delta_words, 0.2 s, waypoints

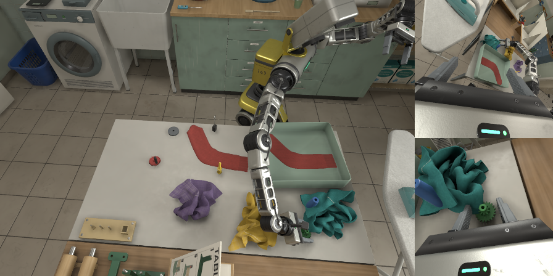R 386 1018 305, 80 60 3, 3 0 -100, 55. L 770 633 897, -24 57 -78, -90 -43 -4, 110. Base. Camera 1835, -1 80 60, 100 1 0

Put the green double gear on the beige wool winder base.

R left 1 up 3 away 1 tipaway 1 cw 5 tipleft 4 L right 0 B500500500
